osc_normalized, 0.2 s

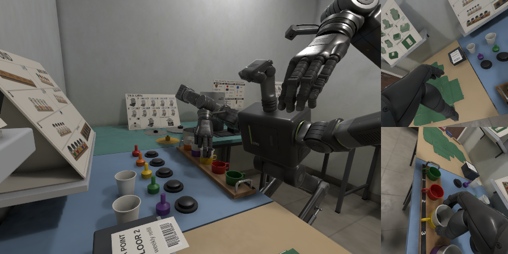R 442 -68 63, 1 0 -100, 64 77 1, 44, tips 15 16 125, 24 75 126, 6 75 126, -10 41 61, -22 40 55. L 516 300 303, 0 -1 -100, -100 0 0, 96, tips 15 12 123, 21 -106 124, 4 -106 125, -13 -107 122, -28 -104 102. Base. Camera 914 475 327, -56 -80 -21, -82 57 3

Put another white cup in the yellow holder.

[0.000, 0.000, 0.000, 0.000, 0.000, 0.000, 0.01, -0.001, -0.016, 0.000, 0.001, 0.015, 0.001, 0.000, 0.014, 0.001, 0.000, 0.000, 0.000, 0.000, 0.000, 0.000, 0.000, 0.000, 0.000, 0.000, 0.000, 0.000, -1.00, 0.000, 0.000, 0.000, 0.000, 0.000, 0.000, 0.000, 0.000, 0.000, 0.000, 0.000, 0.000, 0.000, 0.000, 0.000, 0.000, 0.000, 0.000]
